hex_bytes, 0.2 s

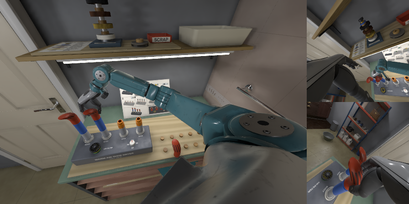R -303 374 364, -1 100 0, -98 -1 -18, 32, tips 15 22 124, 21 70 126, 4 67 125. L -192 -53 247, 0 100 0, 67 0 -74, 96, tips 15 12 123, 21 -106 124, 4 -106 125. Base. Camera 677, 0 64 77, 100 0 0

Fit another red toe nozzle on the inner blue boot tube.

7FC7FF85A800800800D39800800800800800800800800800800800800800800800000800800800800800800800800800800800800
